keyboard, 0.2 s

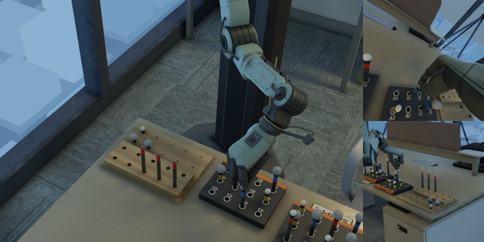R 176 1076 905, -6 100 -5, -84 -7 -54, 0, tips 17 53 147, 27 60 150, 8 51 86, -13 48 76. Camera 1204, 0 68 73, 100 0 0

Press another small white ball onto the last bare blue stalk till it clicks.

> f9 w1 thumb -1 -2 1 index -1 3 1 middle 0 0 -2 ring 0 0 -1
